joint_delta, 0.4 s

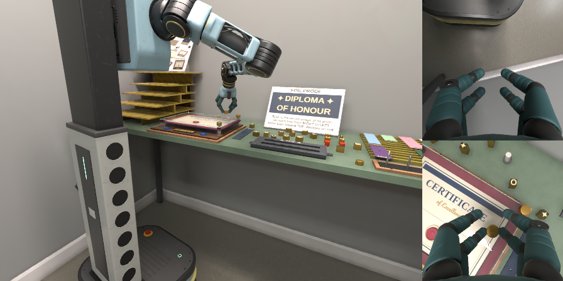R joints 54 47 -72 108 -123 62 -73, 504 -107 909, 34 31 -89, 68 -74 0, 33, tips 18 -24 131, 19 25 131, -19 17 132, -19 -17 131. L joints -15 34 -68 43 41 -12 32, -36 361 481, -19 0 -98, -98 0 19, 26, tips 18 21 131, 19 -21 131, -19 -21 131, -19 21 131. Torso joints 749. Base. Camera -436 -742 1074, 76 59 -29, 62 -79 2

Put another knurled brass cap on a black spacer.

R549291466348540510369501t500500500i500500500m500491497r500509497 L500499500499500501500501t500500500i500500500m500500500r500500500 B500500500
